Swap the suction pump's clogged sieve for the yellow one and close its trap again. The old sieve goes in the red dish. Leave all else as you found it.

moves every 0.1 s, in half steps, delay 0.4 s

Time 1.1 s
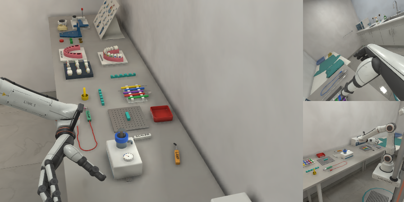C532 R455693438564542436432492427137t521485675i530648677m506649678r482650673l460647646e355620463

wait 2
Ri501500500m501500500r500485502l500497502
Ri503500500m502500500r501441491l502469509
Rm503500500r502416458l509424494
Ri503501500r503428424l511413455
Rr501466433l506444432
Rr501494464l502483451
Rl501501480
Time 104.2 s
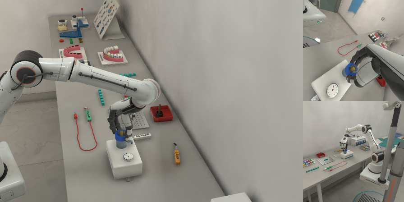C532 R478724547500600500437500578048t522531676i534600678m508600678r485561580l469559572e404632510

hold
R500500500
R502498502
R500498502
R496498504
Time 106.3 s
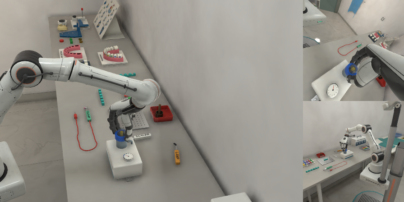C532 R478724547500600500437499578049t521530676i534600678m510600678r485561580l469559572e404632510

hold
hold
R498502498500512500500
R498502498500528500500
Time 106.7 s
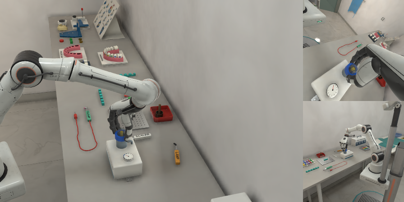C532 R478724547500600500437500578049t522530676i533600678m510600678r485561580l469559572e404631510

R498502498500558500500
R498502498500586498500
R498504498502598498500
R498504498502600498500
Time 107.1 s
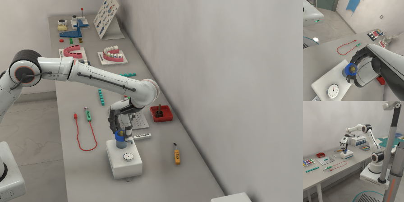C532 R478724547500600500445500583049t521530676i534600678m510600678r485561580l469559572e402630509

R498504498502596496500
R498504498500590496500
R498504498500580496500
R498504498500570496500
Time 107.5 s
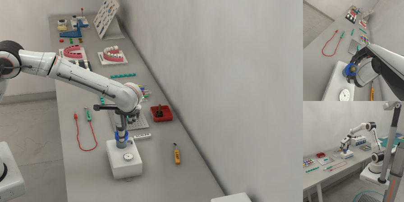C532 R478724547498600499511501599049t521530676i534600678m510600678r485561580l469559572e385619506

R498504498500560498500
R498504496500550498500
R498504496498544498500
R498504498498540498500
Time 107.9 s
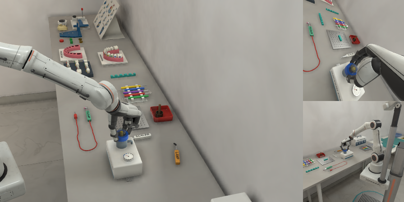C532 R478724547499600500567501575049t521530676i534600678m510600678r485561580l469559572e368613505

R498504498498534498500
R498504498498530498500
R498504498498528498500
R498504496500528500500
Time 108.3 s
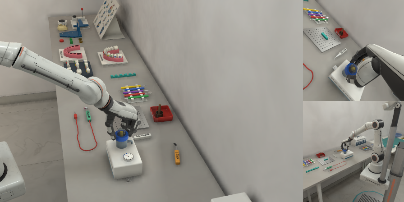C532 R478724547499600501588501547049t522530676i534600678m510600678r485561580l469559572e362612506

R498504496500530500500
R498504496498530500500
R498504496498532500500
R498504496498538500500
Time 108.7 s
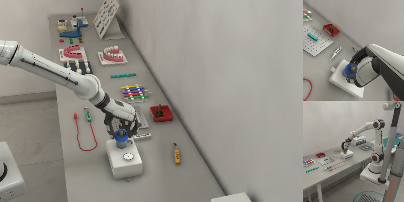C532 R478724547500600501596500527049t522530676i534600678m510600678r485561580l469559572e359611506

R498504496498546500500
R498504496498554500500
R498504496498566500500
R498504496498582500500
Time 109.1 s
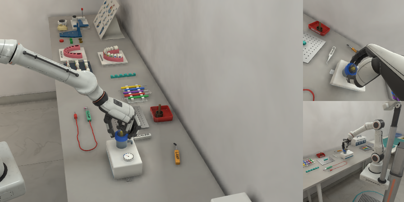C532 R478724547499600501600501502049t522530676i534600678m510600678r485561580l469559572e359611507

R500504496498592500500
R500502496498598502500
R500502496498600502500
R500502496498602502500
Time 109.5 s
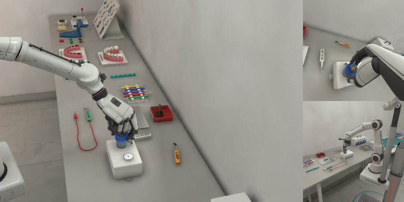C532 R478724547500600502588501453049t522530677i534600678m510600678r485561580l469559572e364613512

R498502498498604502500
R498502498498608504500
R500502498500606504500
R500500498500604502500
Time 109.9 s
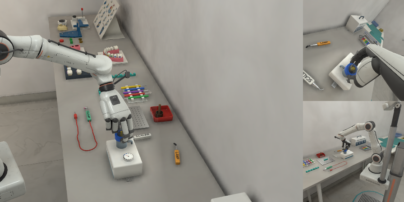C532 R478724547501600501532501405049t522530677i534599678m510600678r485561580l469559572e380620524

R498500498500606502500
R498500498502606502500t505539489m499482493
R500500498504604502500
R500500498502600502500
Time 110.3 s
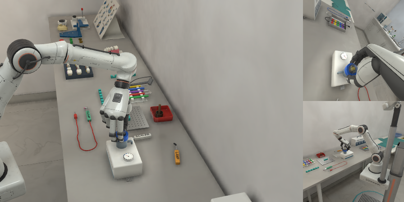C532 R478724547501600500454500411049t521530676i533599678m510600678r485561580l469559572e399633531

R498500500502592502500
R498500500504574500500
R498500498504554500500
R500500498502528500500
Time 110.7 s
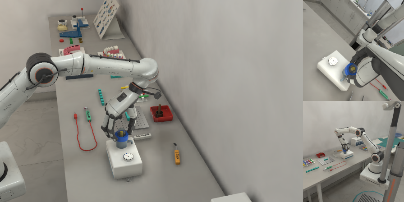C532 R478724547501600499405500469049t522530677i533600678m509600678r485561580l469559572e411643527

hold
hold
Rt503527494i498486497m499487496
Rt501508499i500496499m500496499
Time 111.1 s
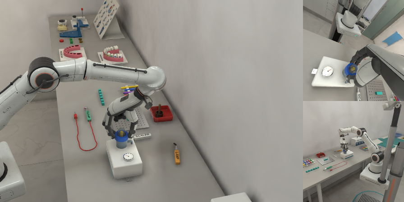C532 R478724547500600499401500510049t522530677i533600678m509600678r485561580l469559572e413642521

R498500498502498500500t500499500i500501500m500501500
R498500500502496500500t500499500i500501500
R500500500500484500500t500499500i500502500m500502500
R500500498500466500500t500498500i500502500m500502500
R498500498500440500500t500495500i500506500m500506500r500499502l500499502
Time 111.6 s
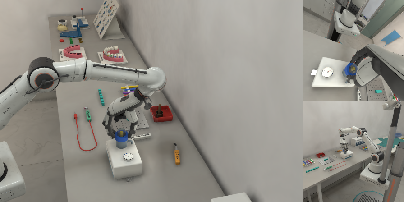C532 R478724547500600500400500510051t522529677i534601678m509601678r485561580l469559572e412642521

R498500498498420500500t499496500i500506500m500506500r501496505l501497504
R496498502498406500500t499498500i500504500m500504500r500497509l502496506
R496498500498398500500t499501500m500501500r500499506l501498507
R498498498498394498500i500499500m500499500r500500504
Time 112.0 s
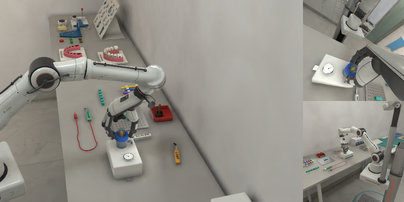C532 R478725547501600501401501483057t522526677i534604678m509604678r485561580l469559573e412643524

R498498498498396498500r500500503l500500503
R498496500496396498500r500500503l501500502
R498496498498396498500r500500503l501500503
R498498498498396498500r500500503
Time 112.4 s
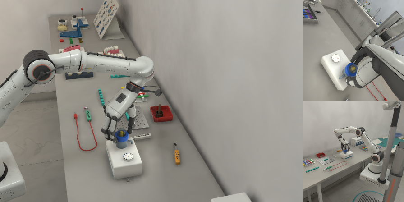C532 R478725547500600502440501420063t521525677i534608678m509608678r486558588l469556580e403636530

R498498498498398498500l500500502
R496498500500398498500r500500502
R496496500502402498500
R496496498502404498500
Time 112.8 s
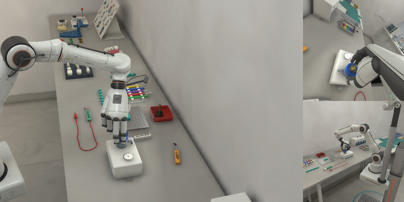C532 R478725547499600500514501401062t521525677i534608678m509608678r486558592l470556584e386623527

R498498498502404498500
R498498498502414498500
R496498498502428498500
R496498498504440498500
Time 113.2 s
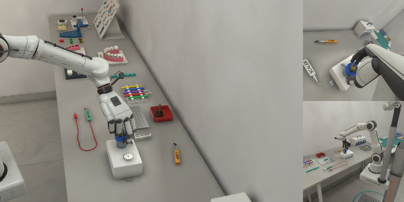C532 R478725547498600500579501438062t521525677i534608678m509608678r486558594l469556585e369614516

R498496498504450498500
R500496498502458498500
R500498498502464498500
R500498498504470500500
